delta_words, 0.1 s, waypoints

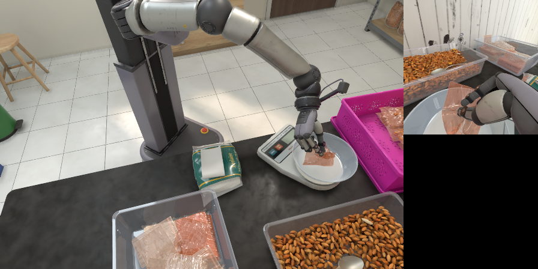R 273 563 396, 48 71 -51, -73 -1 -69, 0, tips 11 30 105, 14 44 105, 5 37 59, -9 35 52. Camera 1418, -6 76 64, 100 7 0

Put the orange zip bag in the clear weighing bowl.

R right 22 down 45 away 2 tipaway 0t502505499i501495498m500500501r500500500
